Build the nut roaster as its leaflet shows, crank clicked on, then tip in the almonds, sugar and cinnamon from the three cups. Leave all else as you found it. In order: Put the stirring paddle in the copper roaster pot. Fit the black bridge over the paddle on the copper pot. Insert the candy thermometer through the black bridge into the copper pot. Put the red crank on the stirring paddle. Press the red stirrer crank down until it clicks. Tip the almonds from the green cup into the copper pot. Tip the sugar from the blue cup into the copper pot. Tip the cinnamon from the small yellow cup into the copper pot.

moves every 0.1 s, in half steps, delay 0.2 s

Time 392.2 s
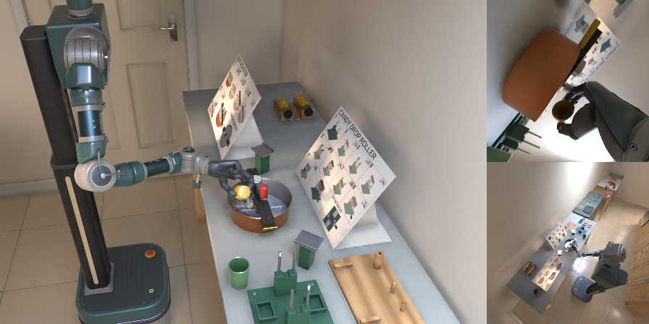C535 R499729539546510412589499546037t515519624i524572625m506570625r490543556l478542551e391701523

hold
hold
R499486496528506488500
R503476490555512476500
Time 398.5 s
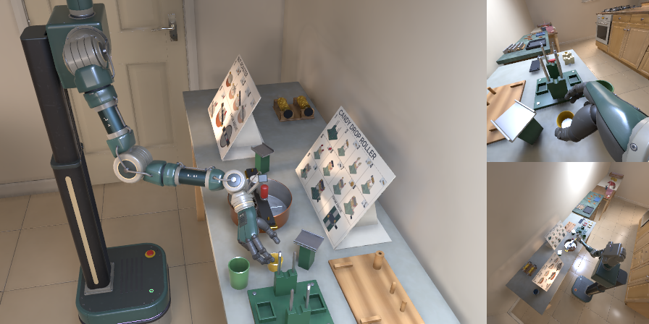C535 R519736487567570476467500406063t515508625i524586626m506586625r490540566l478539560e413704541

R475444510500500500500
R485468507
R493488503
hold
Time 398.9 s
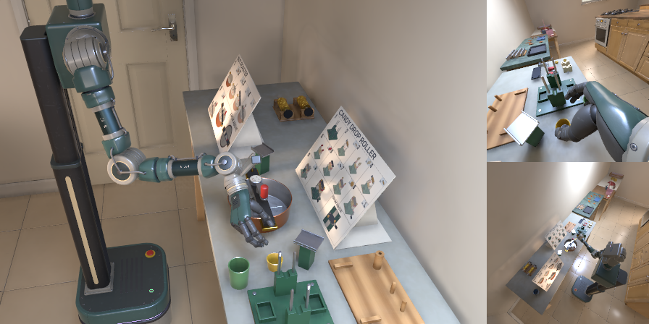C535 R514724488567571477467500406063t515508625i524586626m506586625r490540566l478539560e409706541

hold
hold
hold
hold
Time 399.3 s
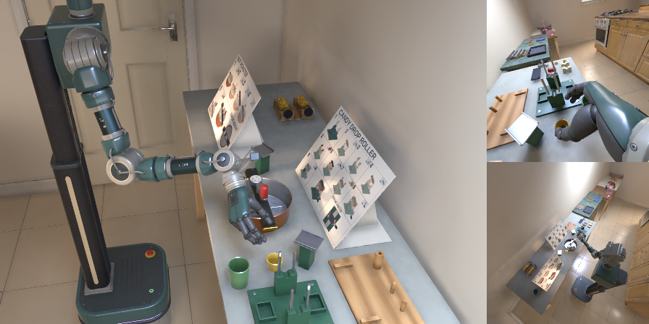C535 R514723489567571477467500406063t515508625i524586626m506586625r490540566l478539560e409706541

hold
hold
hold
hold
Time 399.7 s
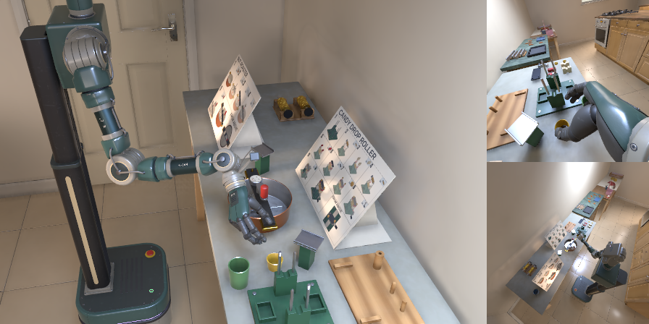C535 R514723489567571477467500406063t515508625i524586626m506586625r490540566l478539560e409706541

done
